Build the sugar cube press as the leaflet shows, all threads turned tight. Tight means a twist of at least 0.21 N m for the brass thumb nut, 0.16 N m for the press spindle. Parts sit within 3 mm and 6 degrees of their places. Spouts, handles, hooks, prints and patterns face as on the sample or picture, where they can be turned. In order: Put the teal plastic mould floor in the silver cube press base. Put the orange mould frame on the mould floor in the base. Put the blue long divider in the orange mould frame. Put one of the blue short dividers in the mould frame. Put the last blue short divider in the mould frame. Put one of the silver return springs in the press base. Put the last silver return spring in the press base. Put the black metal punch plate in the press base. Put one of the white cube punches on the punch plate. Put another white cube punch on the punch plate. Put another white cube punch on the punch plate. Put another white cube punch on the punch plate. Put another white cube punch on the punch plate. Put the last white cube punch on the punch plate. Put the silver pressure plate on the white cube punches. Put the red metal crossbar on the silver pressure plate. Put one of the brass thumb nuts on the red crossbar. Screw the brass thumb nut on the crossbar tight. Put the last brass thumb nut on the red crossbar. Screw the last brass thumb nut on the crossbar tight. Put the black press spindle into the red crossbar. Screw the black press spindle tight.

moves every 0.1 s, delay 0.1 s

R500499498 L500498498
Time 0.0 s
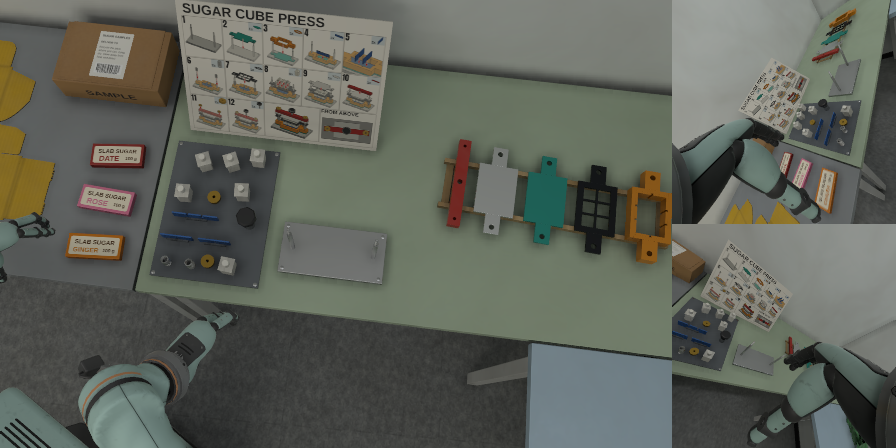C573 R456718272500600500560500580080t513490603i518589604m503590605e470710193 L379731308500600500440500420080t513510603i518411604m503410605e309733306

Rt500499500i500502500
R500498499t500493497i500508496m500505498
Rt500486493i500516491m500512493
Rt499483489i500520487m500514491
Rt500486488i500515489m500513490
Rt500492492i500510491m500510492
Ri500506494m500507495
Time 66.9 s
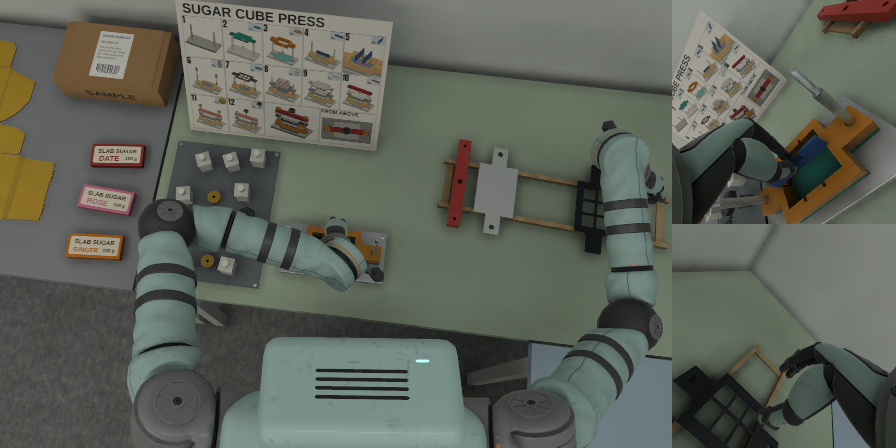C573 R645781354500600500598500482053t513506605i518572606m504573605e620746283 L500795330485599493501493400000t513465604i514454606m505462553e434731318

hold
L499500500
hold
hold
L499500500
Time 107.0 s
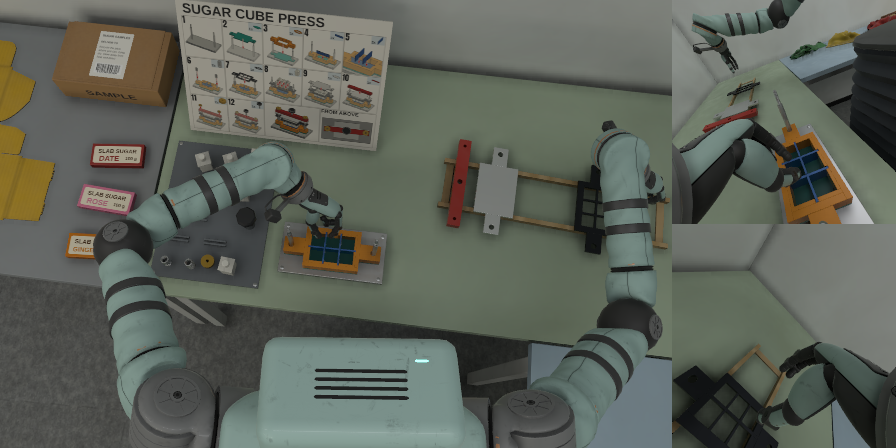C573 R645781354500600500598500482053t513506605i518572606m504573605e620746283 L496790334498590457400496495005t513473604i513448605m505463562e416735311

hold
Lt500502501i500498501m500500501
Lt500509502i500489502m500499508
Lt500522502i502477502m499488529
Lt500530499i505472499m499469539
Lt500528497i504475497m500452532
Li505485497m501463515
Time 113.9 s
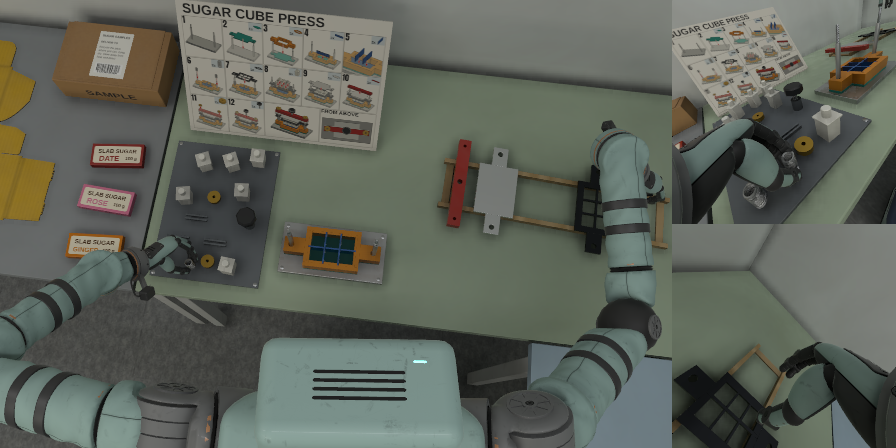C573 R645781354500600500598500482053t513506605i518572606m504573605e620746283 L425806322542589483463500407012t513474605i520450606m505450606e373719259

Lt501490497i499503498m500504498
Lt501484495i499505497m500506497
Lm500506497
Li499506498m500507498
Lm499507497
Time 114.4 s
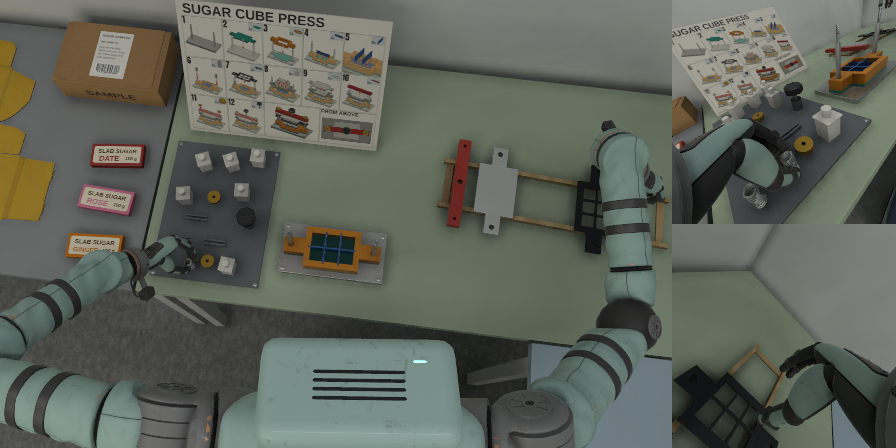C573 R645781354500600500598500482053t513506605i518572606m504573605e620746283 L425806322542589483463500407010t513472604i520450605m506450605e373719259

hold
hold
L500490499
L501479499
L508468500500501500500
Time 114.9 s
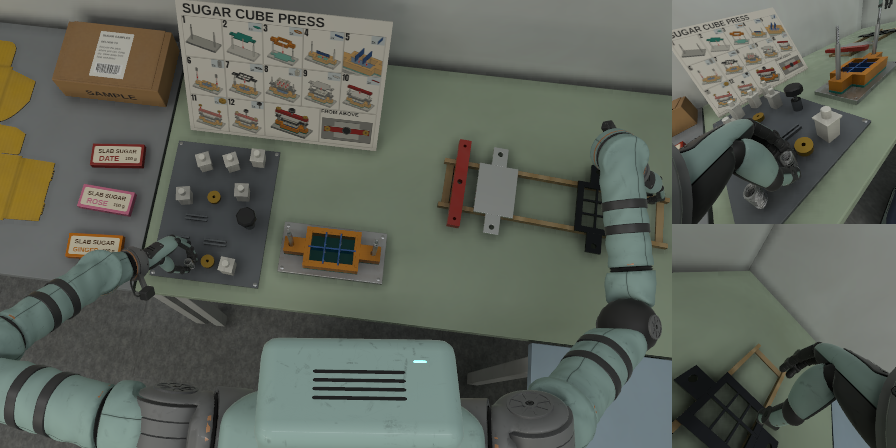C573 R645781354500600500598500482053t513506605i518572606m504573605e620746283 L425803322542589483463500407010t513472604i520450605m505450605e373715258

L518460500501503501500
L530459500501505501500
L539462501501507502500
L544464502501508502500
L545465502501508502500
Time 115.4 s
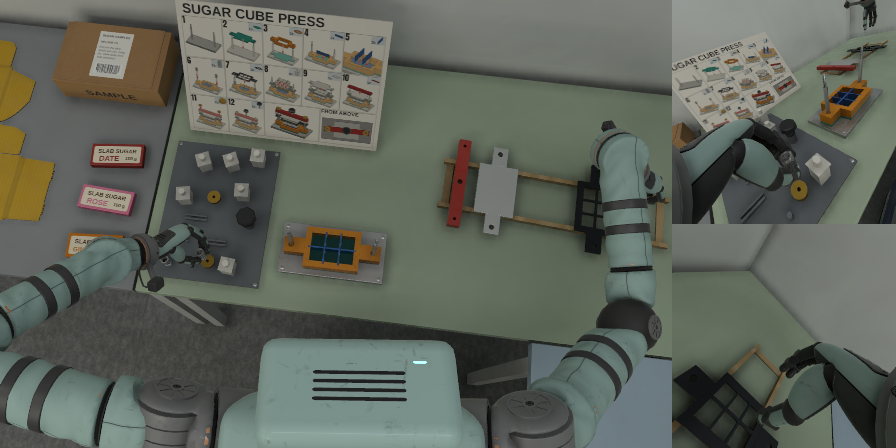C573 R645781354500600500598500482053t513506605i518572606m504573605e620746283 L440783323538591481455500411010t513472604i520450605m505450605e375702264

L546467502502508502500
L547469502502507502500
L549472501501507502500
L551476501501508502500
L553482502502508502500
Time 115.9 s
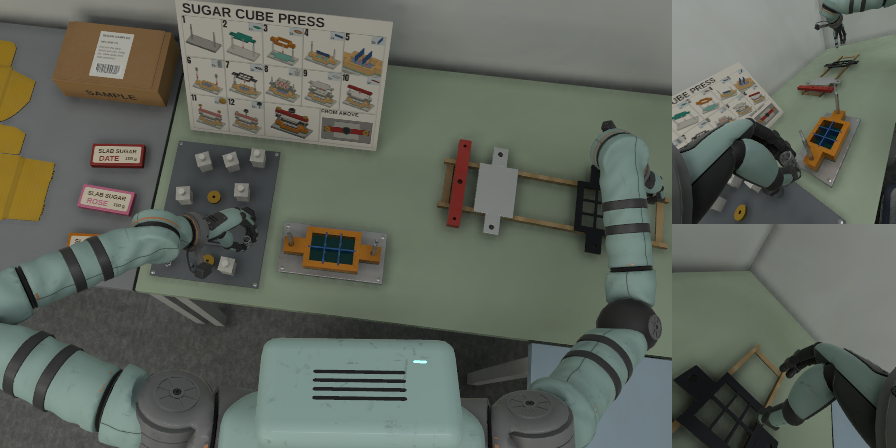C573 R645781354500600500598500482053t513506605i518572606m504573605e620746283 L466767324530593478442500419010t513472604i520450605m505450605e380706280

L554487502502508501500
L555493501502508501500
L555498501502507502500
L555503501502507502500
L554507501502508501500
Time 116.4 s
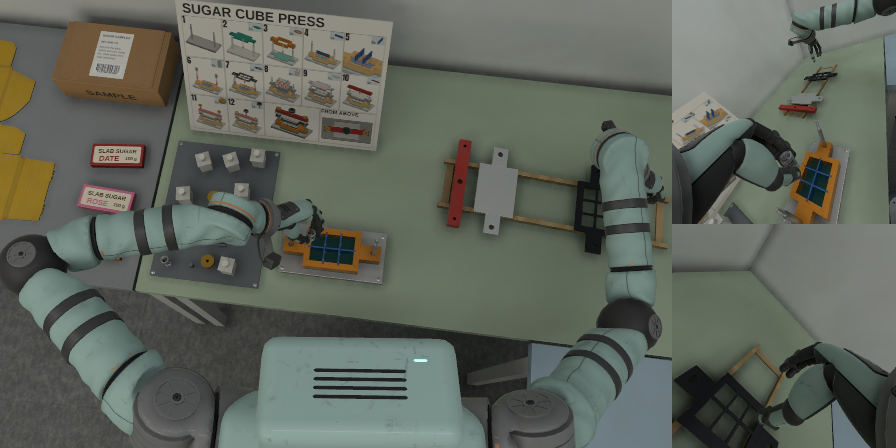C573 R645781354500600500598500482053t513506605i518572606m504573605e620746283 L496763326522595478430500428010t513472604i520450605m505450605e400716305

L551509501503508501500
L546510501503507501500
L532509500502504500500
L516509500501502500500
L505506500
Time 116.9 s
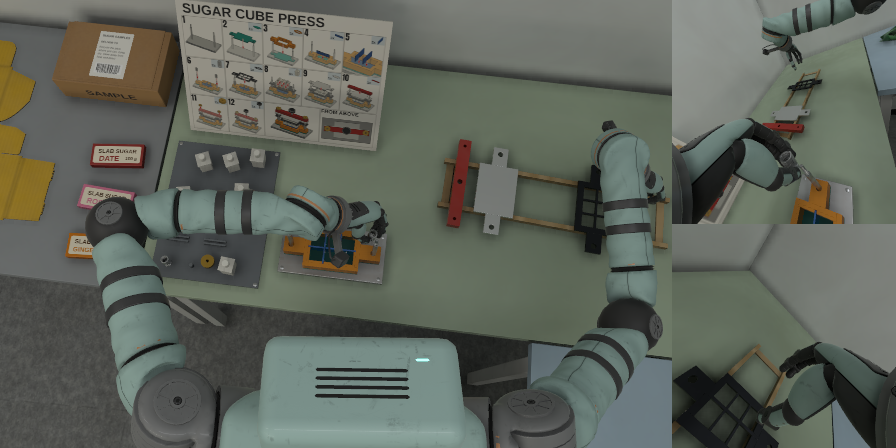C573 R646781354500600500598500482053t513506605i518572606m504573605e620746283 L520769327517596478422500437010t513472604i520450605m505450605e420723316

L501502499
hold
hold
hold
hold
hold
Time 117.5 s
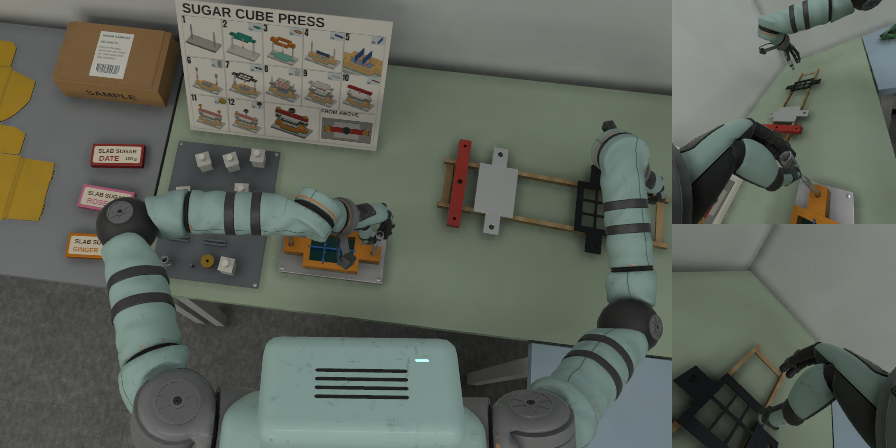C573 R645781354500600500598500482053t513506605i518572606m504573605e620746283 L521770327517596479422500438010t513472604i520450605m505450605e421724316

hold
hold
L498499499
L497499499
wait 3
L499499499498500498500
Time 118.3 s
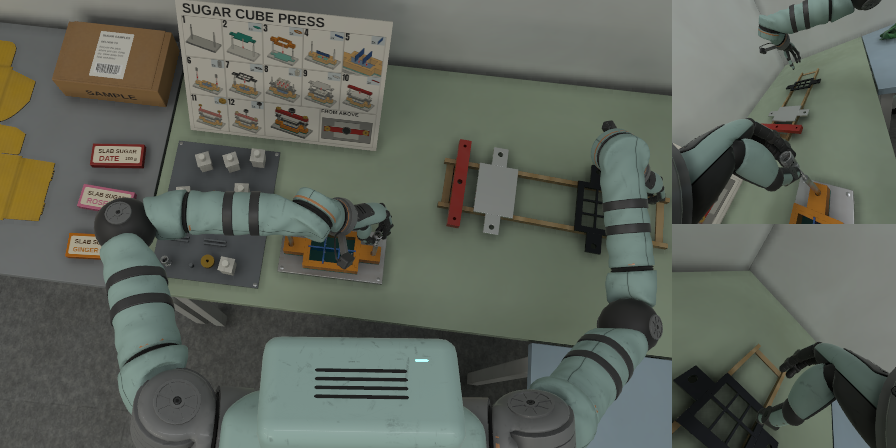C573 R645781354500600500598500482053t513506605i518572606m504573605e620746283 L520770327517596479422500438010t513472604i520450605m505450605e420724316

L499501500497500495500
L499506499497500494500
L499512499497500496500
L499515499498500498500
L499517499
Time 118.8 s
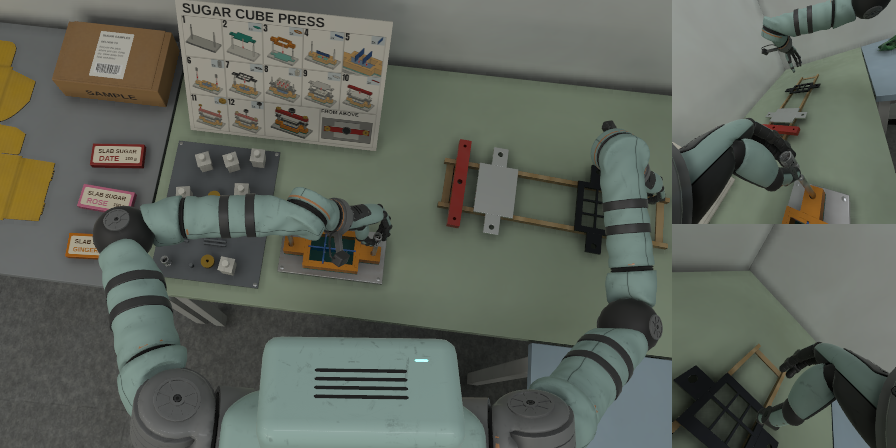C573 R645781354500600500598500482053t513506605i518572606m504573605e620746283 L520775327524593473422502438009t513472604i520450605m505450605e418729314

L499514498
L499508498t501487496i499507498
L499503499
hold
L499499499
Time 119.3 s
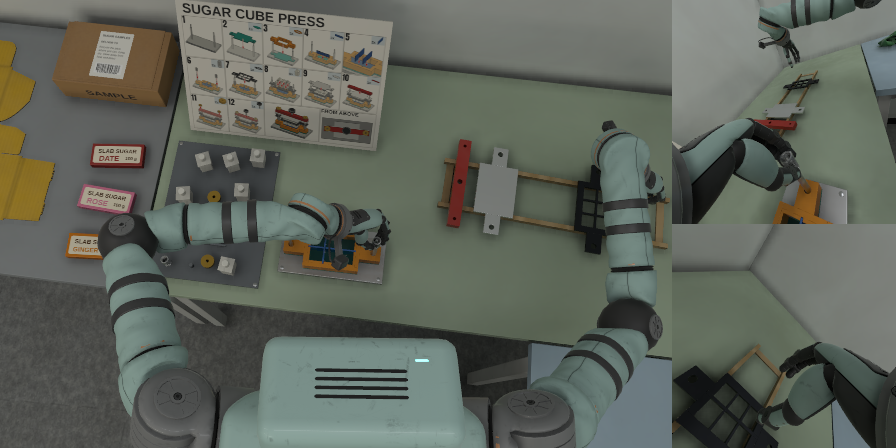C573 R645781354500600500598500482053t513506605i518572606m504573605e620746283 L520780327524593473422503438009t513472604i520450605m505450605e418733313

hold
L499499499
L499503500498500499500
L498508500496500498500
L498516499495500498500
L498523499496500499500
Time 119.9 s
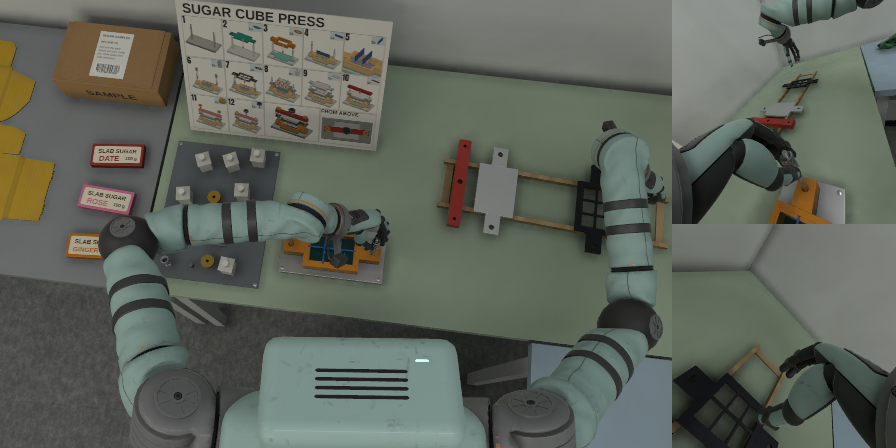C573 R645781354500600500598500482053t513506605i518572606m504573605e620746283 L520784327526591469422501438009t513472604i520450605m505450605e418735312

L499525499
L499524499
L499518499
L499511499500500500500t501490497i499506498m500505498
L499504499t500497499i500502499m500502499
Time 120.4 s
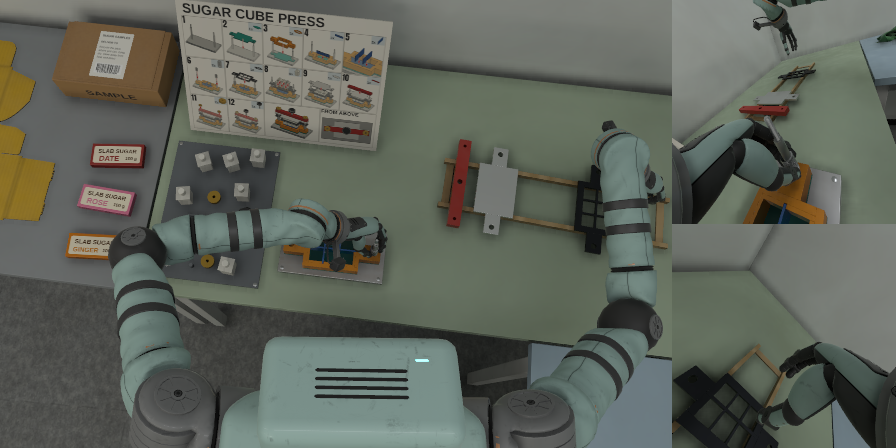C573 R645781354500600500598500482053t513506605i518572606m504573605e620746283 L520796327526591467422500438009t513472604i520450605m505450605e420742310

Lt500501500i500499500m500499500
L499499499t500501500i500498500m500498500
Lt500501500i500498500m500498500
Lt500502500i500498500m500498500
Lt500506500i500494500m500494500
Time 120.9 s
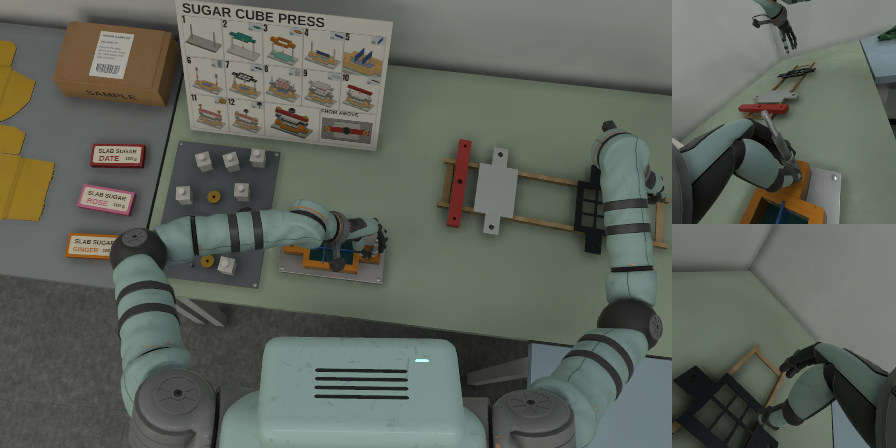C573 R645781354500600500598500482053t513506605i518572606m504573605e620746283 L520797327526591467422500438014t512475604i520448605m505448605e420742309

Lt500506500i500493500m500493500
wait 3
Lm501499500
hold
hold
L495494504
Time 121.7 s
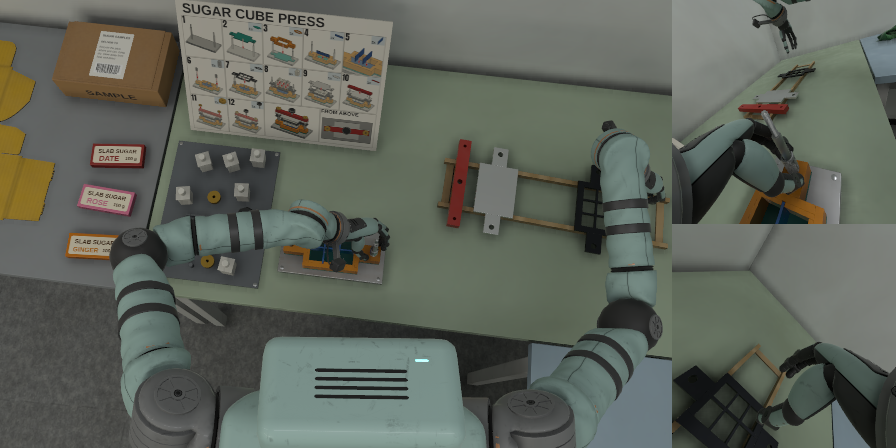C573 R645781354500600500598500482053t513506605i518572606m504573605e620746283 L520796327526591467422500438027t512481604i520441605m506440605e420742309

L490489510
L487485515
L484480516
L479474509
L474470501
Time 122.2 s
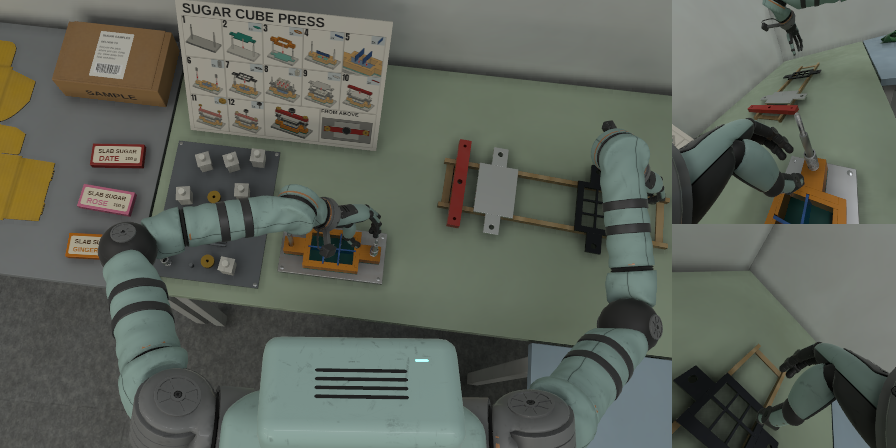C573 R645781354500600500598500482053t513506605i518572606m504573605e620746283 L514789334526591467422500438028t512481604i520441605m506440605e414734310

L464471496
L456474494499500499500
L452477494
L451478494
L451481494
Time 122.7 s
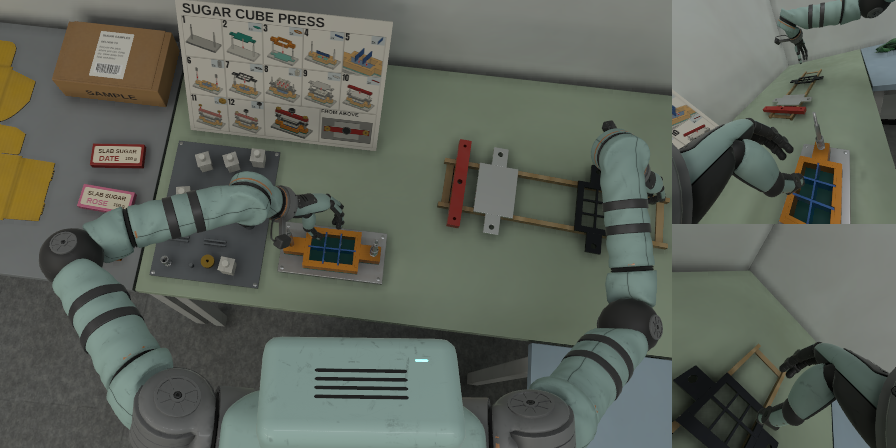C573 R645781354500600500598500482053t513506605i518572606m504573605e620746283 L492775332527591467422501437028t512481604i520441605m506440605e394721299

L450484494499501500500
L449489494498501500500
L448495494
L448502494
L449508494
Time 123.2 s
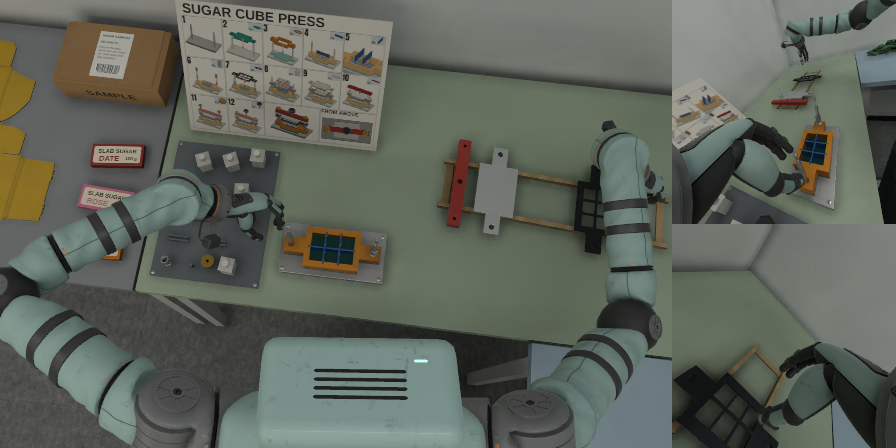C573 R645781354500600500598500482053t513506605i518572606m504573605e620746283 L464770329527590466422500438028t512481604i520441605m506440605e380713280

L450515494499500500500
L452519494
L454524494
L456527495500501500500
L457528495
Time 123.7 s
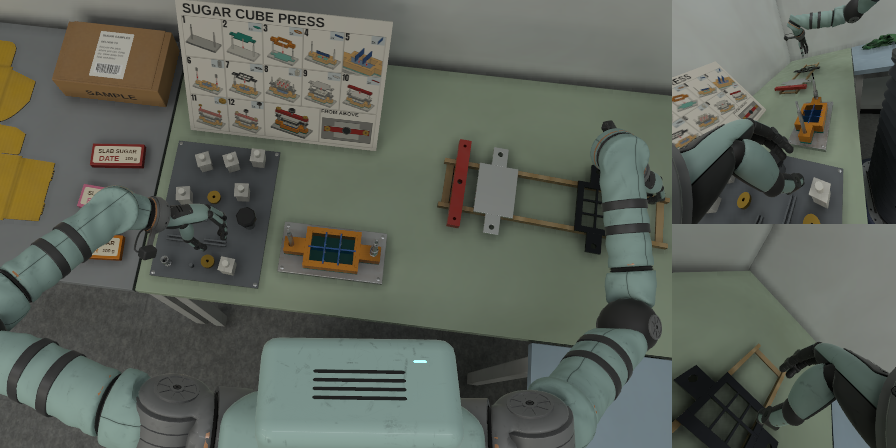C573 R645781354500600500598500482053t513506605i518572606m504573605e620746283 L438780326528590465422500438028t512481604i520441605m506440605e375713268

L458528495499500500500e499508496
L460527495e500511498
L464524495e500519495
L474518496e500520493
L484510497e501517497
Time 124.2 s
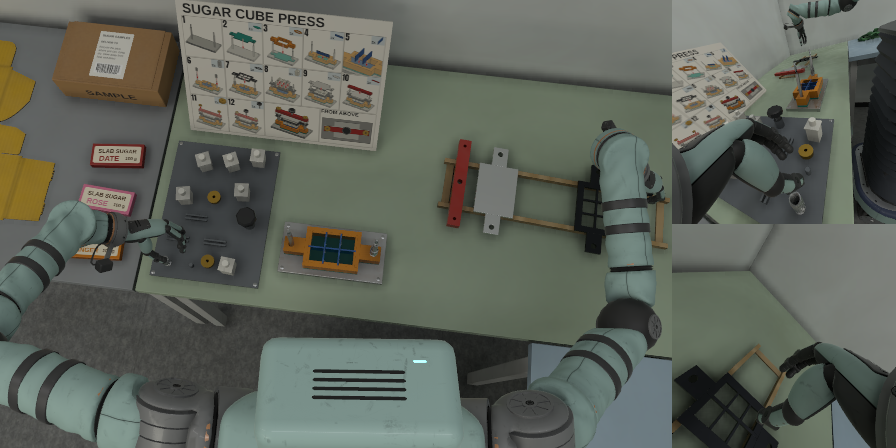C573 R645781354500600500598500482053t513506605i518572606m504573605e620746283 L416795324529589464422501438028t512481604i520441605m506440605e375721265

L492504498e501511498
L497501499e501507500
hold
hold
hold
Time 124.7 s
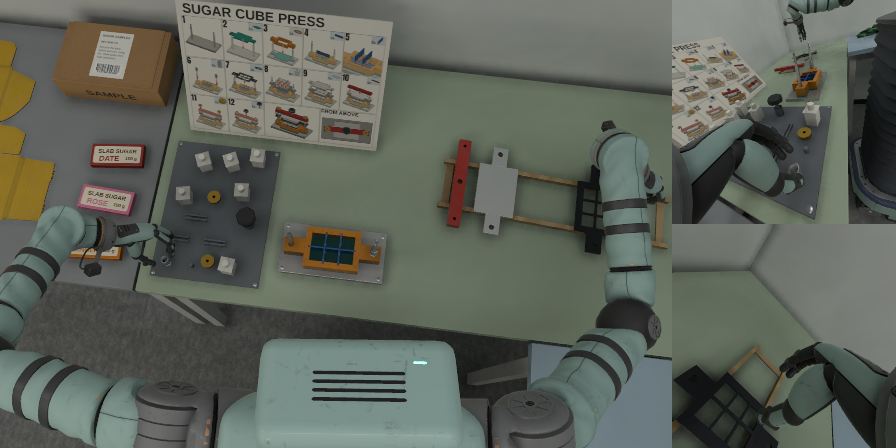C573 R645781354500600500598500482053t513506605i518572606m504573605e619746283 L413798324528589464422500438028t512481604i520441605m506440605e375724263

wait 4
L501498499
L502498499
hold
L500499499
hold
L500500499
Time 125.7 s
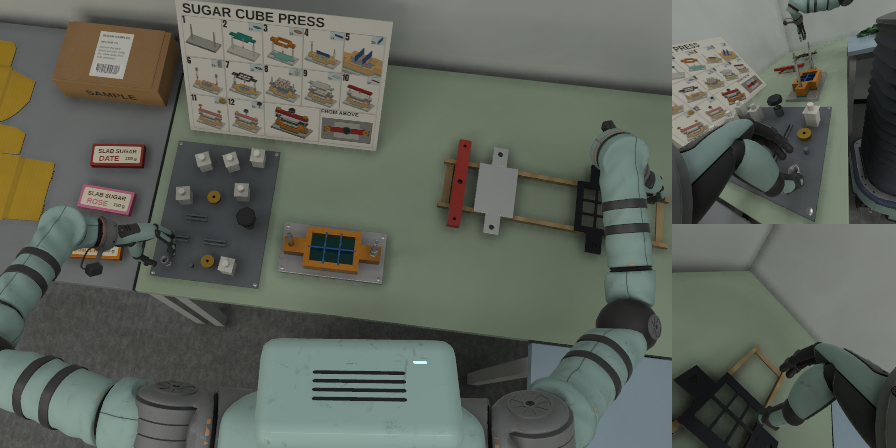C573 R645781354500600500598500482053t513506605i518572606m504573605e620746283 L413798323528589464422500438028t512481604i520441605m506440605e375724263

L501506499
L500513499e503519500
L500516499
L500516499
L500509499
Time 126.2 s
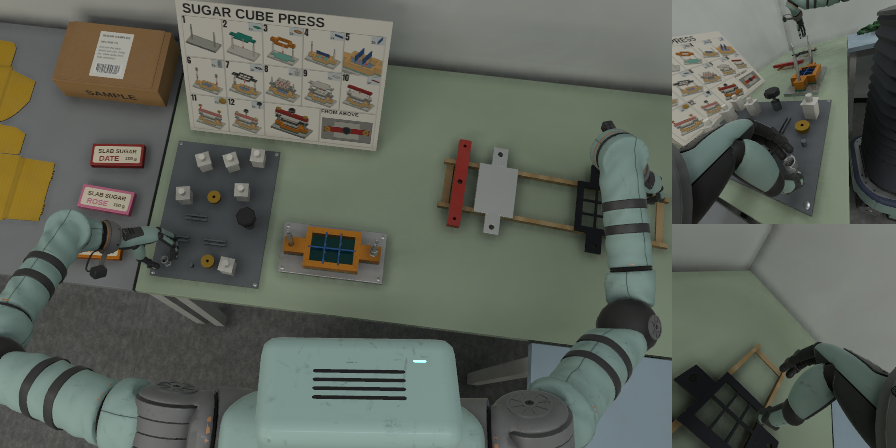C573 R645781354500600500598500482053t513506605i518572606m504573605e620746283 L413805324528589464422500438028t512481604i520441605m506440605e376731264

hold
hold
Lt500497500i500503500m500503500
Lt500495500i500505500m500505500
Li500505500m500505500
Lt500496500i500505500m500505500
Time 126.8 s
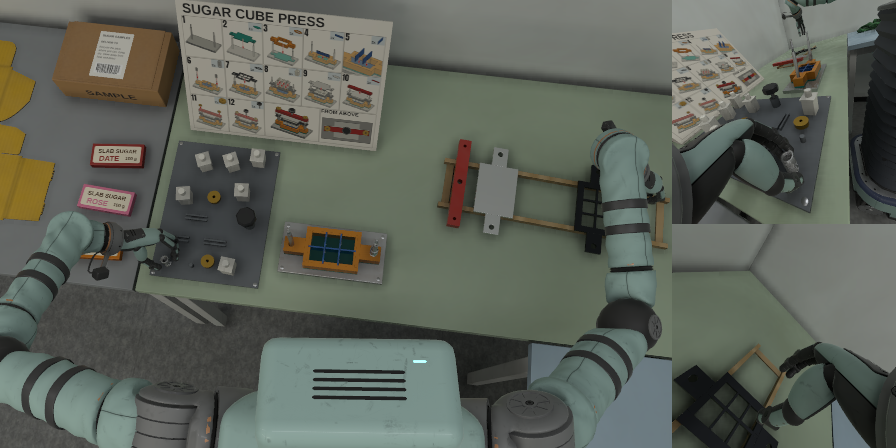C573 R645781354500600500598500482053t513506605i518572606m504573605e620746283 L413806323528589464422500438021t512477604i520444605m506443605e377731264

Lt500496500i500505500m500505500
Lt500496500i500505500m500505500
Lt500496500i499506500m500505500
Lt500501500m500501500
Lt501495499i499502499m499502499
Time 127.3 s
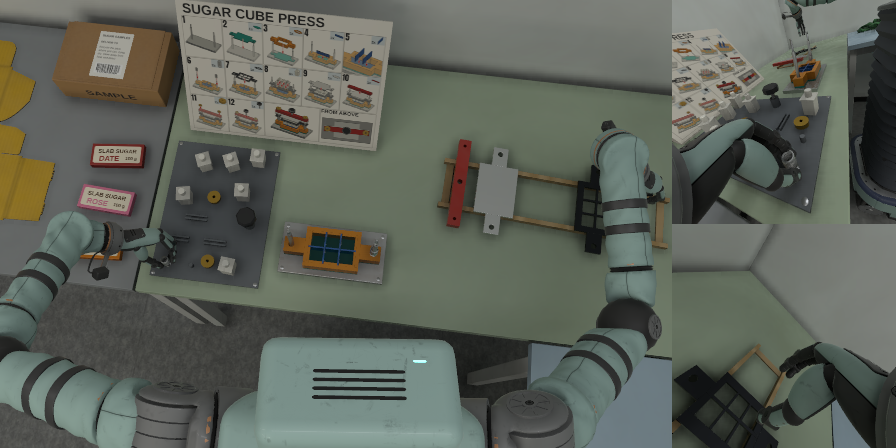C573 R645781354500600500598500482053t513506605i518572606m504573605e620746283 L413806323528589465422500438012t512474605i520450606m506449606e377731264

Lt501489497i499504498m499504498
Lt501486496m499505498
Lt501488496i499505498m500505498
Lt501488496i499507498m500506497
hold
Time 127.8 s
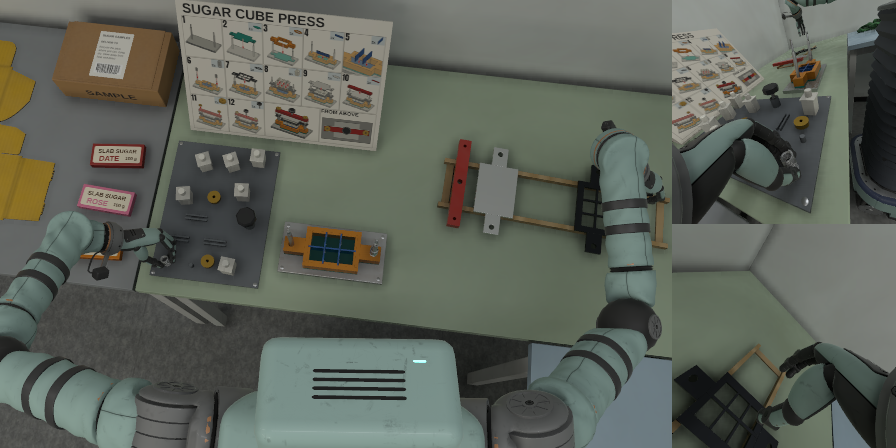C573 R645781354500600500598500482053t513506605i518572606m504573605e620746283 L413806323528589465422500438010t513472604i520450606m505450605e377731264

Lt501488496m500507497
hold
Lt501487496
L500497499
L500491499i498507497
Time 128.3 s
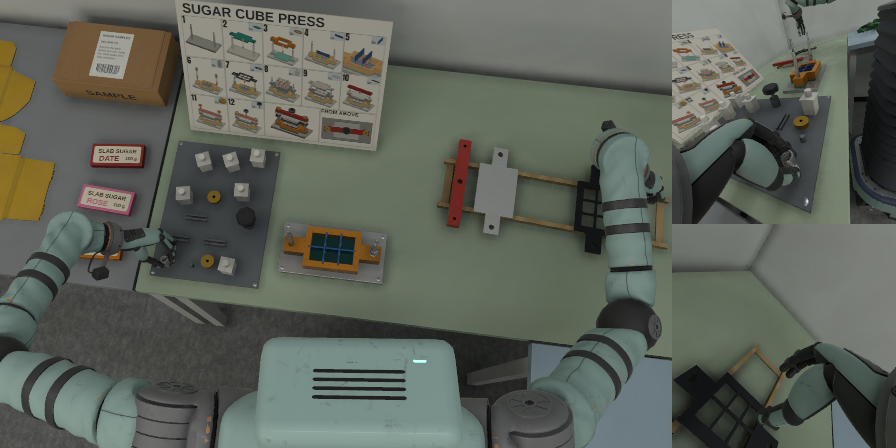C573 R645781354500600500598500482053t513506605i518572606m504573605e620746283 L413806323528589465422500438009t513473604i520451606m506450605e377731264

L501483499
L507473500
L515466501501500500500
L528468502502500501500
L540475503503500502500
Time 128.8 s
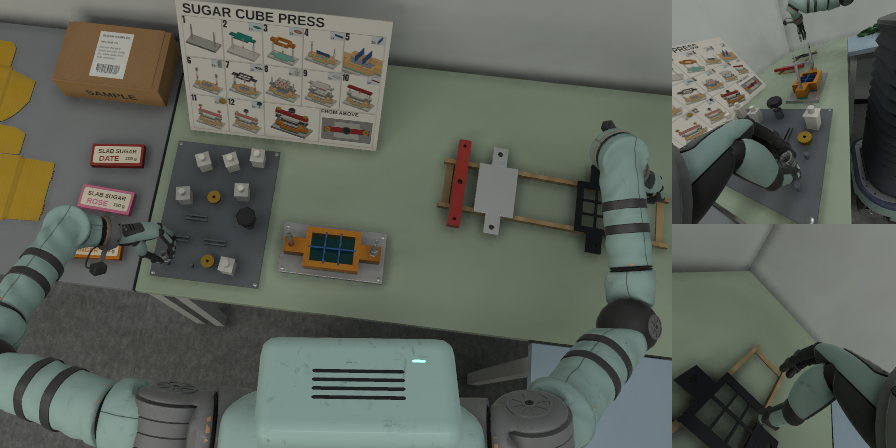C573 R645781354500600500598500482053t513506605i518572606m504573605e620746283 L418793324528590466422500438009t512473604i520451605m506450605e374722263

L546479504503500502500
L547480505503500502500
L546480505503500502500
L546479504503500502500
L546479504503500502500e509498524
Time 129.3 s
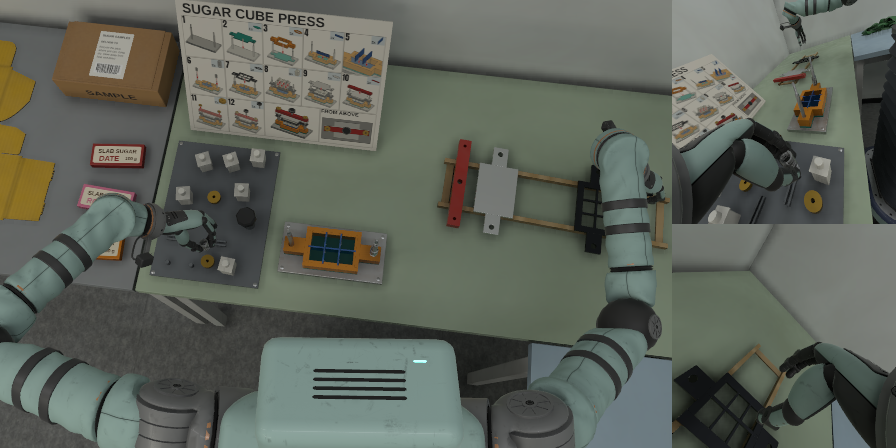C573 R645781354500600500598500482053t513506605i518572606m504573605e620746283 L443783327523593470422499438009t512473604i520451605m506450605e376720270

L546480504504500501500
L546480504504500501500
L546480504503500502500
L543481504503500502500
L538484503503499502500
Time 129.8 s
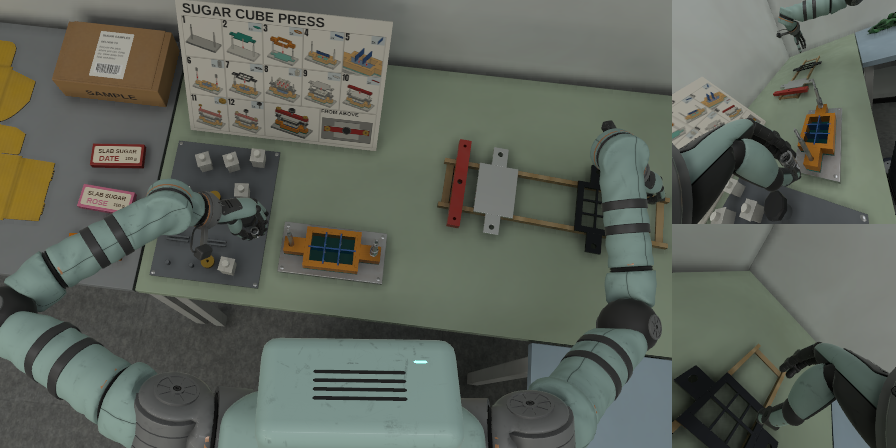C573 R645781354500600500598500482053t513506605i518572606m504573605e620746283 L468772331518595476421500438009t512473604i520451605m506450605e384721286

L526491501
L514498500
L505501500
L502500499
L500499499
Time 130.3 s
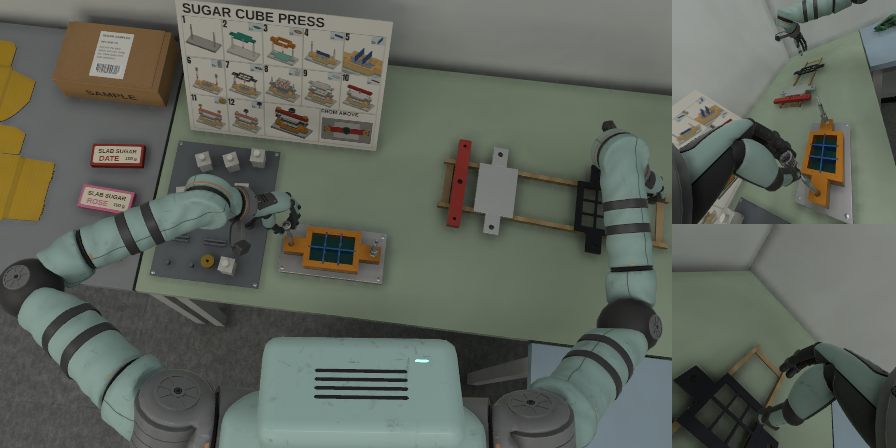C573 R645781354500600500598500482053t513506605i518572606m504573605e620746283 L478770332517596478422500438009t512473604i520451605m506450605e388723291

hold
Lt500486496
hold
hold
hold
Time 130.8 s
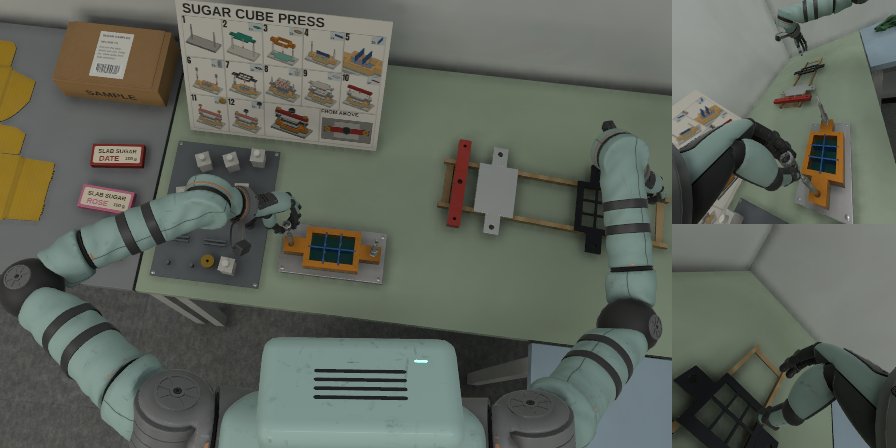C573 R645781354500600500598500482053t513506605i518572606m504573605e620746283 L478770332518596478422500438009t511473605i520451605m506450605e388723291

hold
L499499499
hold
L499499499
Lt502486495i499506498
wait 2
L500500499498500499500
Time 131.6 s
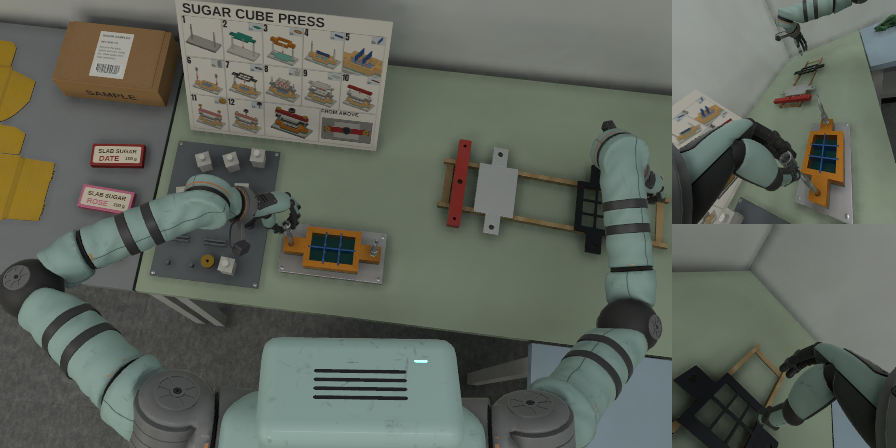C573 R645781354500600500598500482053t513506605i518572606m504573605e620746283 L478770332518596478422500438009t511472604i520451605m506450605e388723291

L500501500496500497500
L500507500496500497500
L500512499497500497500
L500515498
L500516498
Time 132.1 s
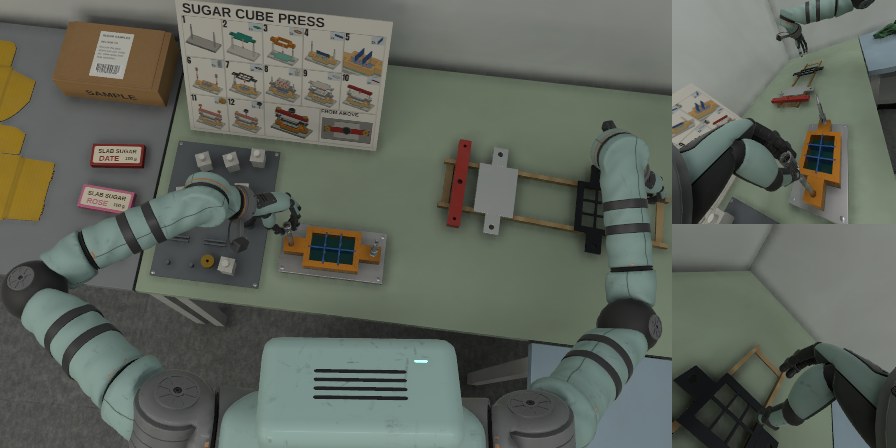C573 R645781354500600500598500482053t513506605i518572606m504573605e620746283 L479774332522594473422500438009t511472604i520451605m506450605e389727291

L499513499
L500508499
L500504499
hold
hold
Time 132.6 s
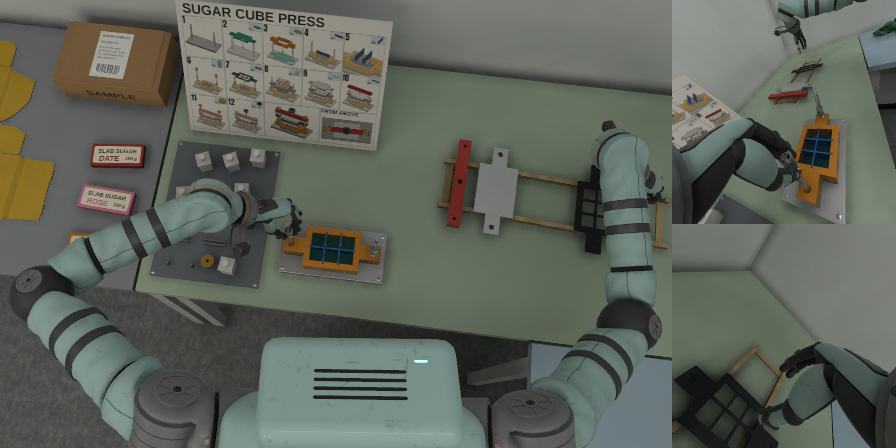C573 R645781354500600500598500482053t513506605i518572606m504573605e620746283 L479780332522594473422500438009t511472604i520451605m506450605e389730290

Lt503486495
L500499499499500500500
L499503500498500499500
L498508500497500497500
L499516500496500496500
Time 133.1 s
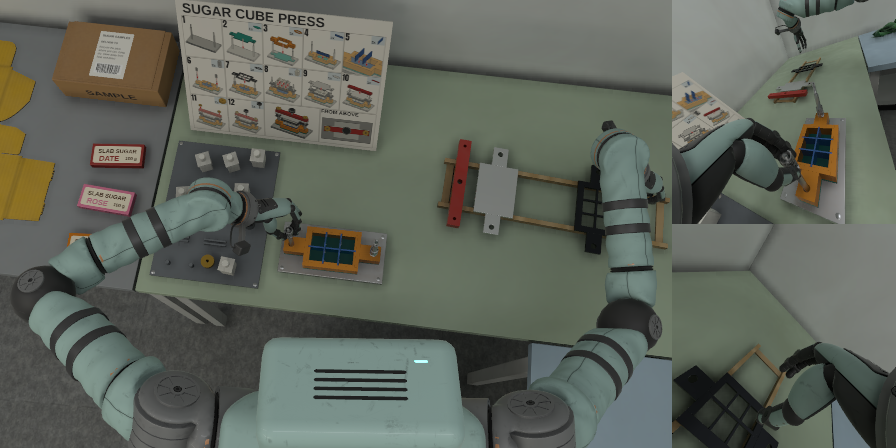C573 R645781354500600500598500482053t513506605i518572606m504573605e620746283 L478782332524592470422500438009t513472604i520451605m506450605e390731290

L499523500497500497500
L499525499
L499524499
L500518499
L500511499t501490497i499505498m499505498
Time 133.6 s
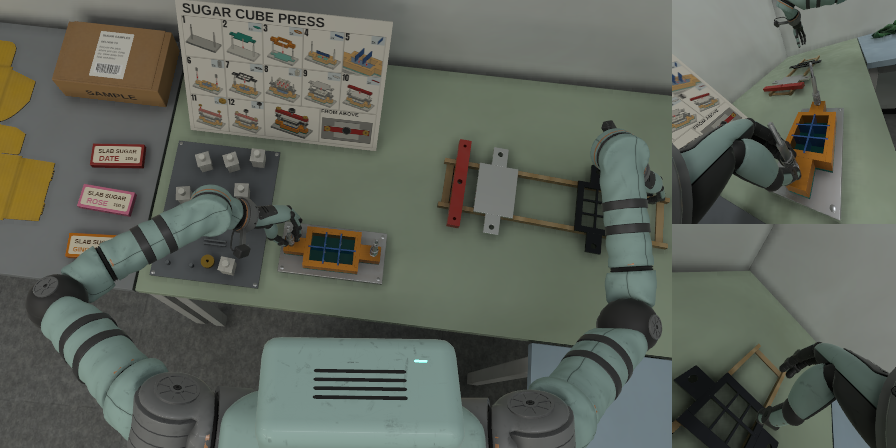C573 R645781354500600500598500482053t513506605i518572606m504573605e620746283 L478795332526591467422500438009t513472604i520451605m506450605e392739289

L500505499t500497499i500502499m500502499
Lt500501500i500499500m500499500
Lt500501500
Lt500501500i500498500m500498500
Lt500502500i500497500m500497500
